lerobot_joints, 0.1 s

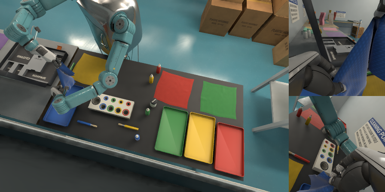R joints 101 -1 -72 63 107 -78 -40, 476 118 284, 1 0 -100, -25 97 0, 0, tips 17 43 122, 21 54 125, 4 44 124. L joints 64 25 -34 54 99 -93 -23, 531 157 134, -59 -41 -70, -58 82 0, 0, tips 15 -38 125, 22 -52 126, 4 -52 126. Torso joints 283. Base. Camera 455 799 1003, -27 -27 -92, -73 68 2
{"right_j1.pos": 100.6, "right_j2.pos": -1.3, "right_j3.pos": -72.0, "right_j4.pos": 63.1, "right_j5.pos": 107.0, "right_j6.pos": -78.3, "right_j7.pos": -39.7, "right_grip.pos": 0, "right_thumb_x.pos": 17.0, "right_thumb_y.pos": 43.4, "right_thumb_z.pos": 121.8, "right_index_x.pos": 21.2, "right_index_y.pos": 53.6, "right_index_z.pos": 125.1, "right_middle_x.pos": 3.9, "right_middle_y.pos": 44.2, "right_middle_z.pos": 124.2, "left_j1.pos": 63.7, "left_j2.pos": 25.5, "left_j3.pos": -34.5, "left_j4.pos": 54.2, "left_j5.pos": 98.8, "left_j6.pos": -93.5, "left_j7.pos": -23.1, "left_grip.pos": 0, "left_thumb_x.pos": 15.5, "left_thumb_y.pos": -38.2, "left_thumb_z.pos": 125.3, "left_index_x.pos": 21.7, "left_index_y.pos": -52.0, "left_index_z.pos": 125.8, "left_middle_x.pos": 4.3, "left_middle_y.pos": -51.9, "left_middle_z.pos": 126.0, "t1.pos": 283.0, "forward.pos": 0.0, "left.pos": 0.0, "turn_left.pos": 0.0}

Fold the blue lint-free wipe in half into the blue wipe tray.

{"right_j1.pos": 100.2, "right_j2.pos": -1.5, "right_j3.pos": -72.6, "right_j4.pos": 62.1, "right_j5.pos": 106.0, "right_j6.pos": -78.0, "right_j7.pos": -40.7, "right_grip.pos": 0, "right_thumb_x.pos": 20.5, "right_thumb_y.pos": 74.6, "right_thumb_z.pos": 103.5, "right_index_x.pos": 19.0, "right_index_y.pos": 27.9, "right_index_z.pos": 110.7, "right_middle_x.pos": 5.7, "right_middle_y.pos": 33.2, "right_middle_z.pos": 117.0, "left_j1.pos": 65.5, "left_j2.pos": 24.9, "left_j3.pos": -35.2, "left_j4.pos": 52.3, "left_j5.pos": 96.2, "left_j6.pos": -91.6, "left_j7.pos": -26.3, "left_grip.pos": 0, "left_thumb_x.pos": 17.2, "left_thumb_y.pos": -58.0, "left_thumb_z.pos": 118.1, "left_index_x.pos": 20.1, "left_index_y.pos": -40.3, "left_index_z.pos": 120.7, "left_middle_x.pos": 4.3, "left_middle_y.pos": -45.2, "left_middle_z.pos": 122.6, "t1.pos": 283.0, "forward.pos": -0.3, "left.pos": 0.1, "turn_left.pos": 0.0}
